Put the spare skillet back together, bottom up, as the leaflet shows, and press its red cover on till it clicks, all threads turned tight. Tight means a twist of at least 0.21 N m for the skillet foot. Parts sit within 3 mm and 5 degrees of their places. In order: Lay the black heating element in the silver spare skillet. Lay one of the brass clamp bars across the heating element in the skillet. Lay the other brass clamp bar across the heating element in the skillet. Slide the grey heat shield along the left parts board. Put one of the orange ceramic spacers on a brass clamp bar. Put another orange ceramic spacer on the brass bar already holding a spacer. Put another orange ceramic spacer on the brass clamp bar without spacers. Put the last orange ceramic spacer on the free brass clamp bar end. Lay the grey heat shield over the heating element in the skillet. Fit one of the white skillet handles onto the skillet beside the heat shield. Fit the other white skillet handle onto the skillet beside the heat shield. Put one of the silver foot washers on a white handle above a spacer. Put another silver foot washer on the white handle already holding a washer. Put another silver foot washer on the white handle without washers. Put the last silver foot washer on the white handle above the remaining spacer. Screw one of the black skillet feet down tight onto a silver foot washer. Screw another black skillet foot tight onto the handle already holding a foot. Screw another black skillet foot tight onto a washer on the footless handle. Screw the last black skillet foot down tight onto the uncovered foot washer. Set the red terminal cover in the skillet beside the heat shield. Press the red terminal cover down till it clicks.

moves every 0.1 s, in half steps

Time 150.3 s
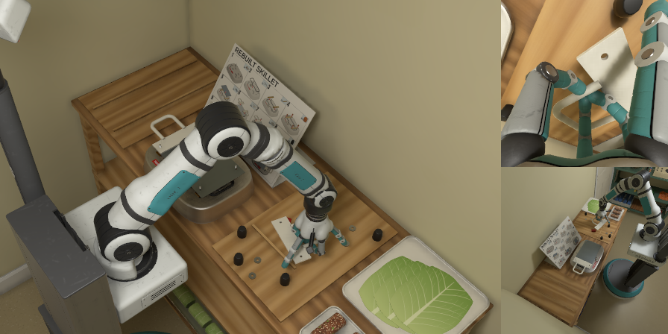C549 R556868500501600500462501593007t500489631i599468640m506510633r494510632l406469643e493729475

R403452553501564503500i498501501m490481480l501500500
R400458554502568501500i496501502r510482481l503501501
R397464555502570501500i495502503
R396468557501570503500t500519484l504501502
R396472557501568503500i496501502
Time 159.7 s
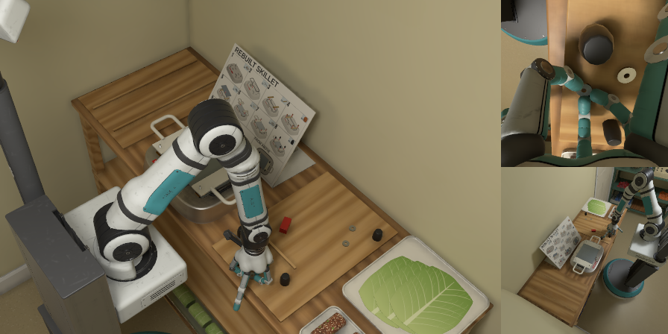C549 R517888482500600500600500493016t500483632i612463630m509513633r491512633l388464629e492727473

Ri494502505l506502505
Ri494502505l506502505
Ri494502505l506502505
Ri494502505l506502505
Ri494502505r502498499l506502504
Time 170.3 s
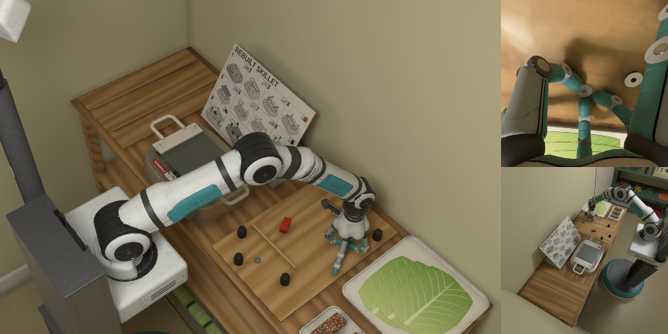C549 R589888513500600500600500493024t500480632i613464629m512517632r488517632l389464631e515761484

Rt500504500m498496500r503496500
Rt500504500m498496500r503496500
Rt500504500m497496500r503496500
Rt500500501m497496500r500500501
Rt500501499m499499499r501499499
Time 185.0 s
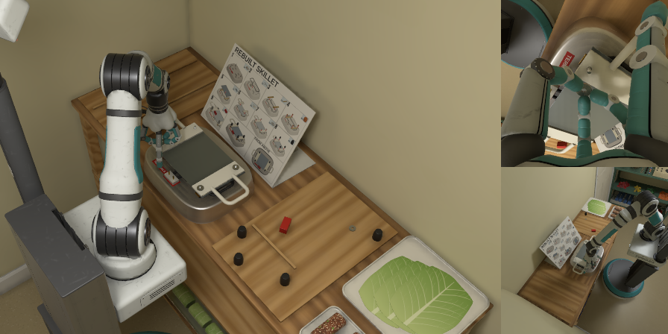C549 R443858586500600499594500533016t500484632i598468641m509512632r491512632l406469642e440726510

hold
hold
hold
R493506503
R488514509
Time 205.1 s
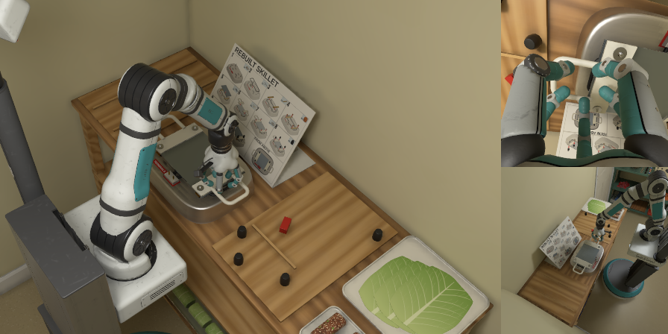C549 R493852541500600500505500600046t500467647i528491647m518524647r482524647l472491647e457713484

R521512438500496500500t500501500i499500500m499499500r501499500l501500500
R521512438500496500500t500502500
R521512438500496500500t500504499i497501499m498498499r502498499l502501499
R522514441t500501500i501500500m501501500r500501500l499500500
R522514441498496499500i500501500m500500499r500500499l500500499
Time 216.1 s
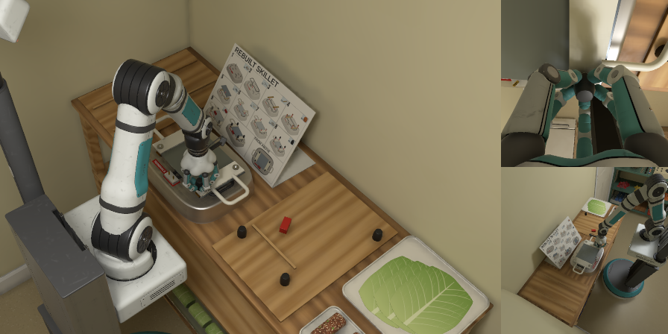C549 R476860546501600500483500401023t500480646i519494646m511516646r488516646l481494647e453715490

R499500497500502500500
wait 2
Rt500511495i484505491m491487492r509487492l516505491
Rt500503499i495502498m497496498r503496498l505501498
Rt500499500i501500500m500501500r500501500l499500500
hold
Rm500500499r500500499
Rt500499499i500500499m500500499r499500499l499500499
Rt500497500i503499500m502502500r498502500l497499500
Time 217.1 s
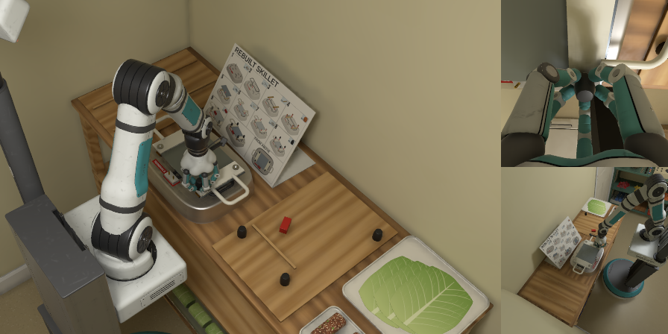C549 R476860546501600500481500402027t500478646i521494647m513518647r488517647l480493647e453715490

Rt500496500i503499500m502503500r498503500l497499500
Ri503499500
Rt500499500i501499500l498499500
R502498497500490500500
R502498497500452500500l499500500
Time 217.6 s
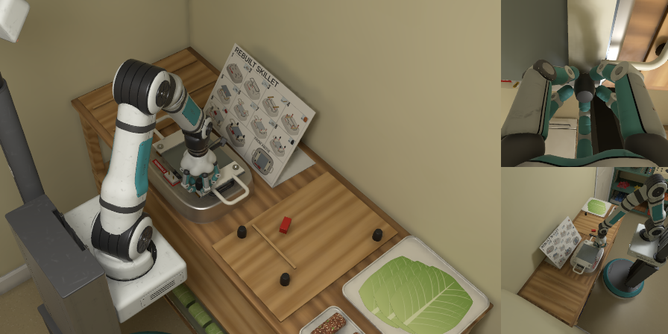C549 R476860546501600500485500401034t500475646i524492646m515521647r485520646l476492647e453715490

R499498497500416500500
R499498497500400500500
R499498497499398502500
R499498497499398502500
R501498498500398500500
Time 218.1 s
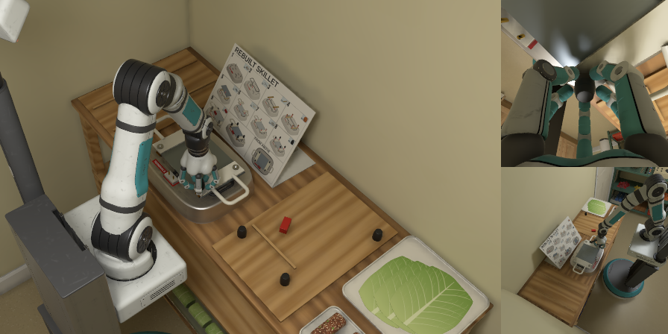C549 R476860546500600499568499427035t500475646i524492646m515521647r485520646l476492647e453715490

R501498498500398500500
R499498497500398500500
R499498497500398500500
R499498497500398500500
R499498497500398500500
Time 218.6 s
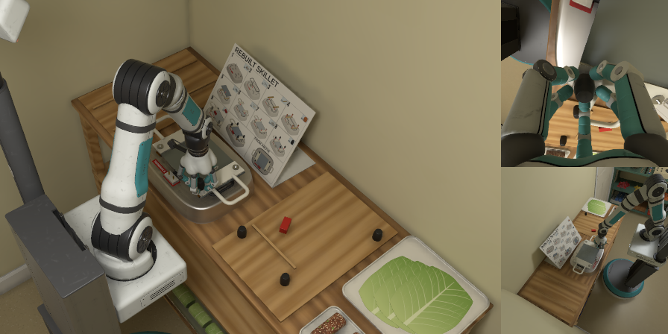C549 R476860546501600500599499516035t500475646i524492646m515521647r485520646l476492647e453715490

R500498496499398502500
R500498496499400502500
R501498498500400500500
R499498497500398500500
R499498497500398500500
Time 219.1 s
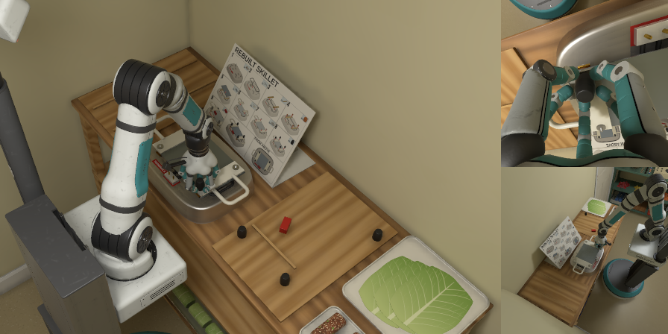C549 R476860546500600500542500591035t500475646i524492646m515521647r485520646l476492647e453715490

R499498497500398500500
R499498497500398500500
R499498497500398500500
R499498497500398500500
R501498498500398500500
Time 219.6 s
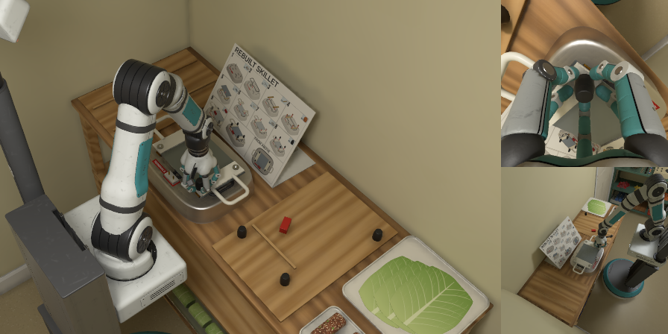C549 R476860546500600500447500585035t500475646i524492646m515521647r485520646l476492647e453715490

R501498498500398500500
R499498497500398500500
R499498497500398500500
R499498497500398500500
R499498497502398501500
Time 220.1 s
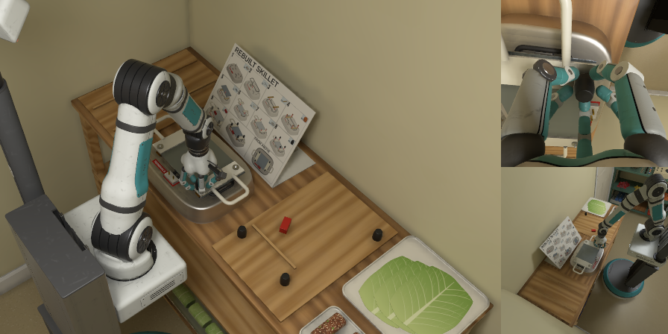C549 R476860546500600500400500503035t500475646i524492646m515521647r485520646l476492647e453715490

R499498497502398501500
R500496496501400498500t500502500i499501500m499498500r501498500l502501500
R500498496501398498500t500504500i496502500m497496500r503496500l505501500
R499498497500408500500t500504500
R499498497500446500500t500504500i495501500m497496500r503496500l505502500
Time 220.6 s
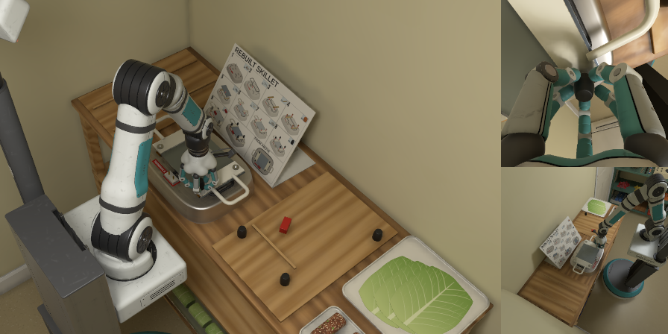C549 R476859546500600500439500421028t500478646i521493647m513518647r487518647l479493647e453715489

Rt500499500i495501500m497496500l501501500
R499498497500498500500t500503498i494501497m497495497r504495497l506503497
Rt500511494i486504491m492487491r510488491l515506491
R501500498500510500500t500514493i483506489m490485489r512485489l519507489
R501498498500548500500t500512494r511487490
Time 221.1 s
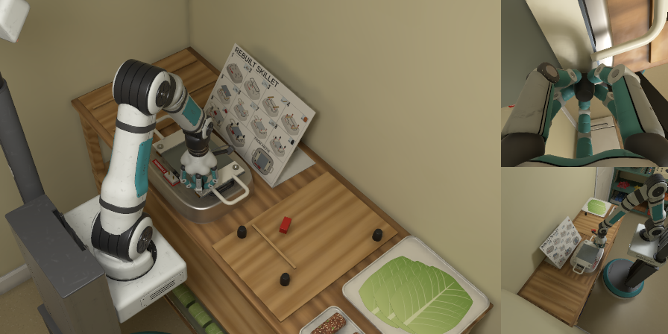C549 R476859546500600500443500418024t500480646i519494646m512516646r489516646l481494646e453715490

R502498497500586500500l517505491
R502498497500600500500t500513494i481506489m488484489r511484489l519505489
R502498497500602500500t500514492i479507487m487482487r513482487l522506487
R502498497500602500500t500516491i477507485m486480485r514481485l524507485
R500498496500602500500
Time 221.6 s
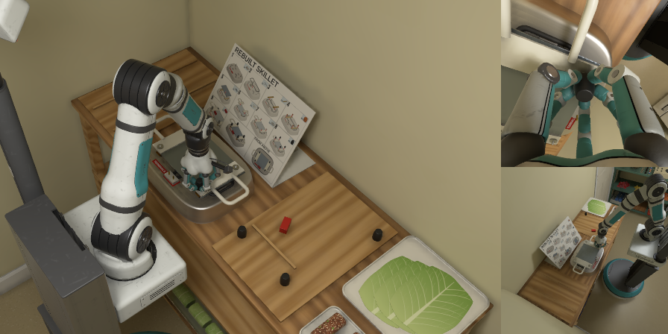C549 R476860546500600500400500495023t500480645i519494646m511516646r489515646l481494646e453715490

R500498496500602500500
R500498496500602500500
R501498494500602500500
R501498494500602500500
R501498494500602500500
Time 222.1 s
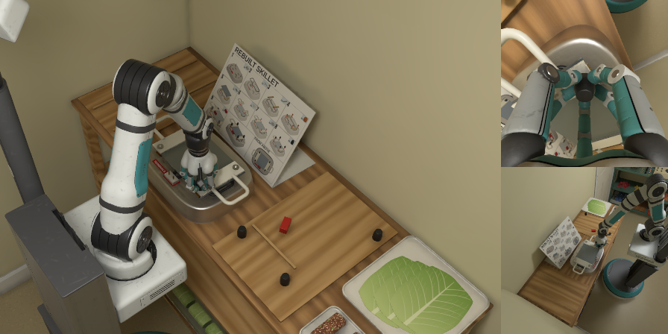C549 R476860546500600501440499580023t500480645i519494646m511516646r489516646l482494646e453715489

R501498494500602500500
R499498495499602502500
R499498495499602502500t500515492m485480485l524505486
R500498493500602500500
R499498495500602500500
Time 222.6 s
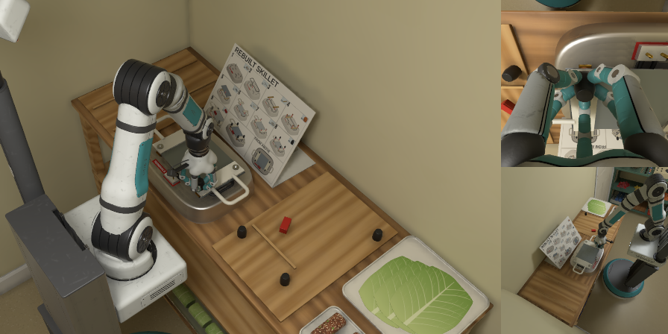C549 R476860546500600501533499594023t500480645i519494646m512516646r489516646l482494646e453715489

R499498495499602502500
R499498495499602502500
R499498495500604500500
R499498495500602500500
R499498495500602500500
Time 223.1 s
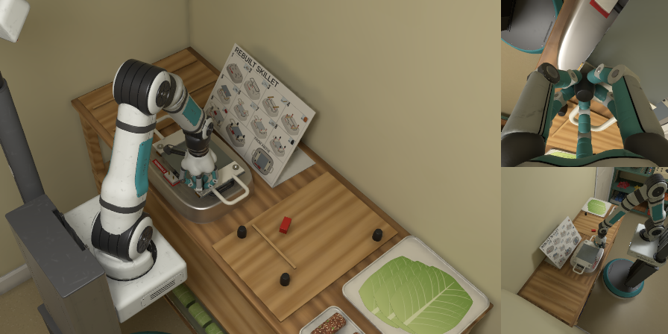C549 R476860546500600500594500534023t500480645i519494646m511516646r489515646l482494646e453715489

R499498495500602500500
R498498496500602500500
R498498496502602501500
R498498496502602501500
R499498497500602500500
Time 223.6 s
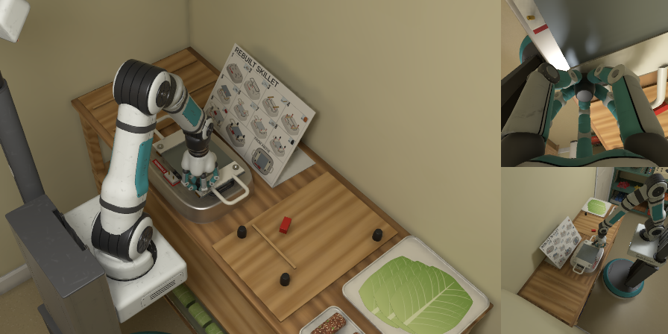C549 R476860546500600501581500441023t500480645i519494646m511516646r489515646l482494646e453715489

R499498497500602500500
R499500497500602500500t500511494i483506490m489486490r510487491l517504490
R499500497500602500500t500503499i495502498m497496498r503496498l505501498
R499498497500592500500t500499500i501500500m501500500r500501500l499500500
R499500497500556500500
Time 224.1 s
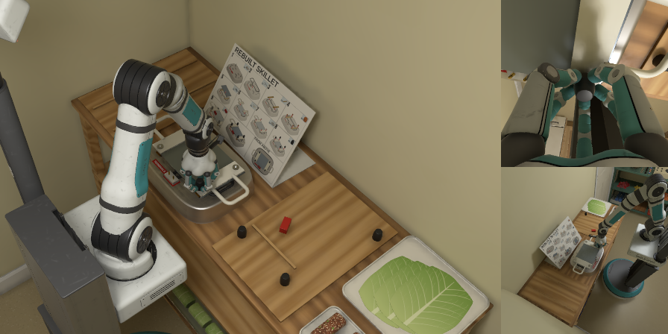C549 R476860546500600500489500401025t500479646i520494646m512517646r488516646l480493647e453715490

Rt500499500m500501500r500500499
Ri500500499r499500500l500499500
Rt500498500i502500500m500502500r498501500l498499500
R499500497500490500500m501502499
R499498497500452500500t500498499l498499499
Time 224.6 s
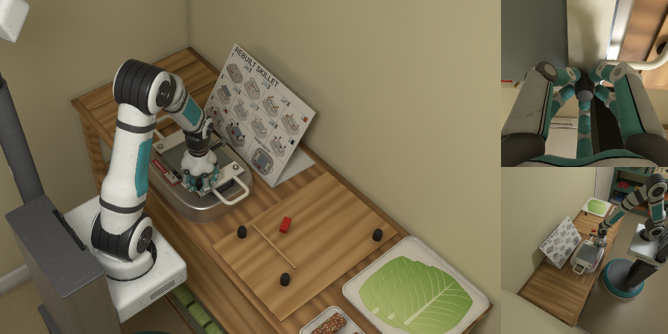C549 R476860546500600500482500402029t500477646i522493646m513518647r487518646l479493647e453715490

R501498498500414500500t500500499l500499500
R501498498502400501500t500501500m501501500r499501500l498499500
R500498496502400501500t500500501i501499500m501501501r499502500
R500498496501398498500t500499501
R499498497501398498500
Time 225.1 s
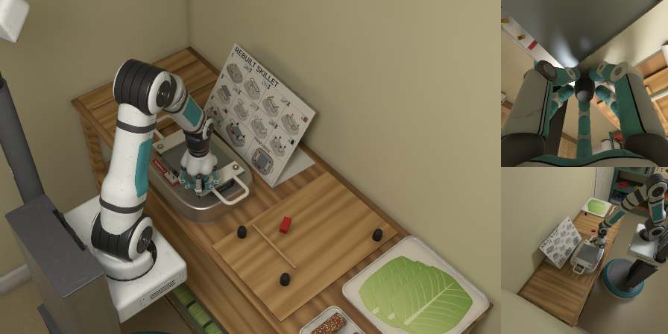C549 R476860546500600500568500426033t500476646i523493646m515520646r486519646l477492646e453715490

R499498497500398500500
R499498497500398500500t500499500
R501498498500400500500
R499498497500400500500
R499498497500398500500
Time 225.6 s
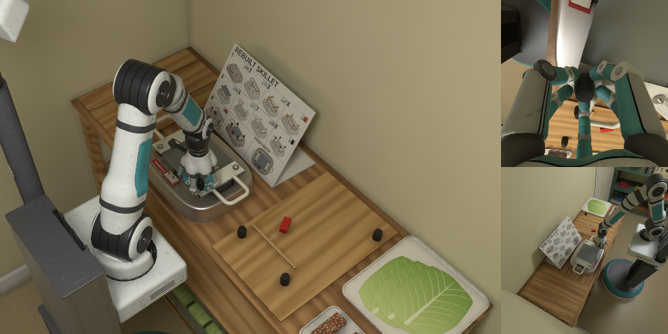C549 R476860546500600500599500515034t500475646i524492646m515520647r485520646l476492646e453715490

R499498497500398500500
R501498498500398500500
R502498497500398500500
R500498496500398500500
R499498497500400500500
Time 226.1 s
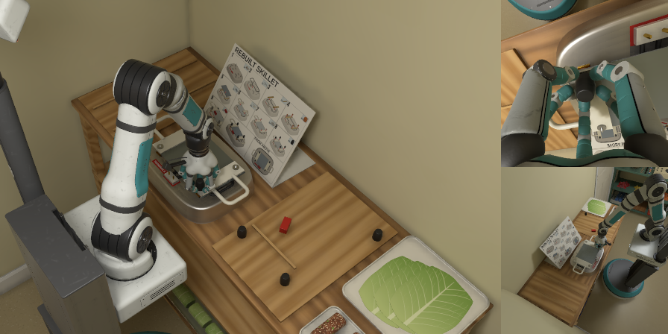C549 R476860546500600500543500590034t500475646i524492646m515520647r485520646l476492646e453715490

R499498497500400500500
R499498497500398500500
R499498497500398500500
R499498497501398498500
R499500497501398498500
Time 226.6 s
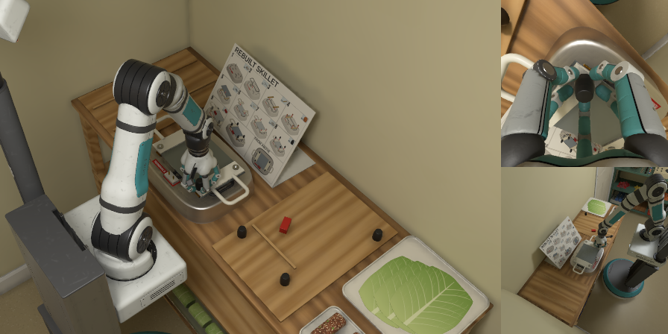C549 R476860546500600500449500586034t500475646i524492646m515520647r485520646l476492646e453715490

R499498497500398500500
R501498498500398500500
R501498498500400500500
R499498497500400500500
R499498497500398500500
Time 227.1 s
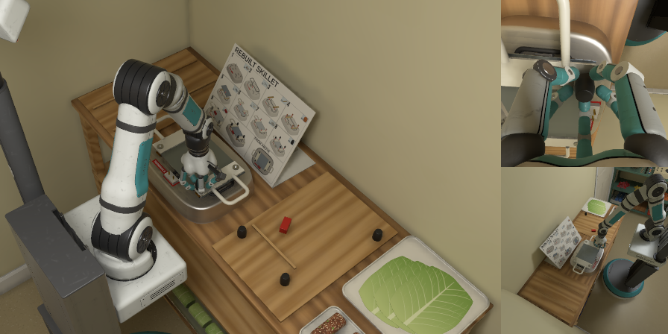C549 R476860546500600500400500506034t500475646i524492646m515520647r485520646l476492646e453715490

R499498497500398500500
R499498497500398500500t500501500i499500500m499498500l502501500
R500498496500398500500t500504500i496501500m497496500r502497500l504502500
R500498496502408501500l504502500
R499498497502446501500t500504500i496501500m497496500l505502500
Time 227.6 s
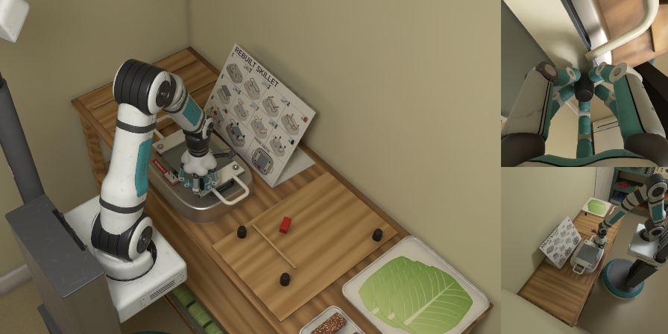C549 R476860546500600500437500422029t500477646i521493646m513518647r487518646l479493647e453715490

Rt500499500i496502500m497496500r502497500l501500500
Ri501500500m500499499r502497500
Rm500500499r503497500
R501500498500510500500t500506498i492502496m495492496r504495497l509504496
R501500498500548500500t500513495i483506492m489485491r509488492l517507491
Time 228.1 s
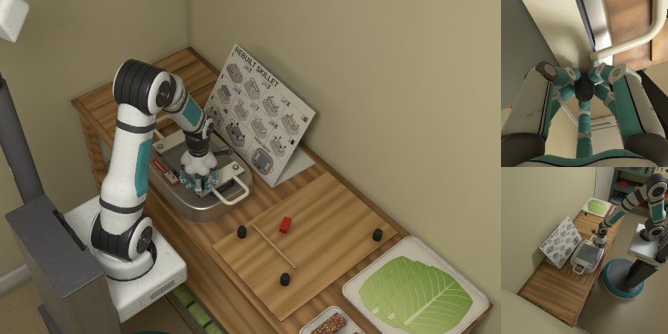C549 R476860546500600500441500420026t500477646i521493646m512517647r488516647l480493647e453715490

R501500498500584500500t500514494i481506490m488483489r510486490l519507489
R499498497500598500500t500514493i480507489m486482487r511484488l521506488
R499498497500602500500t500515492i478508487m485480485r512482486l523506486
R499500497500602500500t500516491i476509485m484479483r513480485l525507484
R499500497500602500500
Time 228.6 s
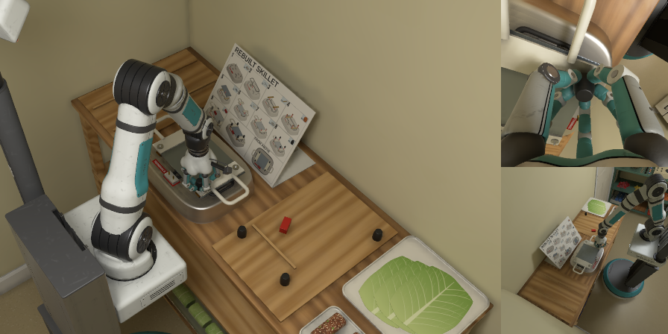C549 R476860546500600500401500487023t500480646i519494646m511515646r489516646l481494646e453715490

R500498496500602500500
R500498496500602500500
R499500497500602500500
R499500497500602500500
R500498496502602501500
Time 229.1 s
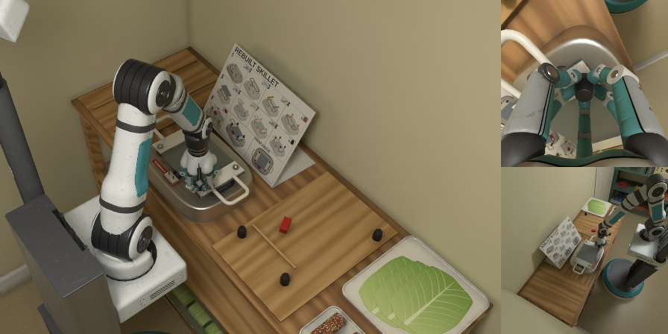C549 R476860546501600500434500575023t500480646i519494646m511515646r489515646l481494646e453715490

R500500496502602501500
R499500497499602502500
R499498497499602502500
R499500497500602500500
R499500497503602499500
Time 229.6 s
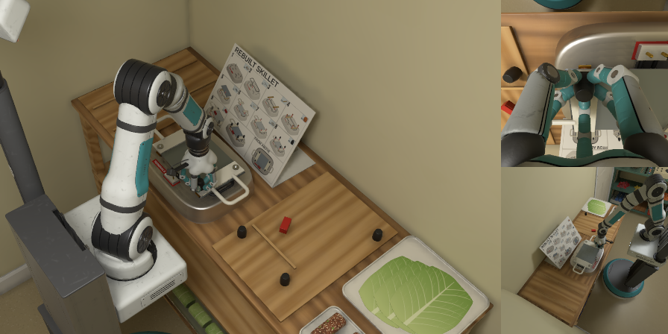C549 R476860546500600500535500594023t500480646i519494646m511516646r489515646l481494646e453715490

R499500497502602501500
R499500497500602500500
R499500497500602500500
R498500496500602500500
R499500497500602500500
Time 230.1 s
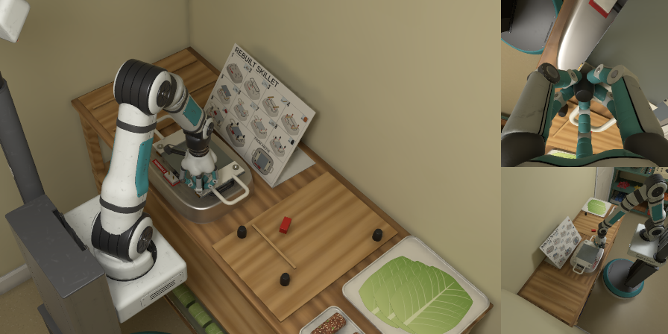C549 R476860546500600500597500523023t500480646i519494646m511516646r489516646l481494646e453715490

R499500497500602500500
R499500497503602499500
R499500497503602499500i477509485m483479483r513481486l525508484
R499500497500602500500
R499500497500602500500
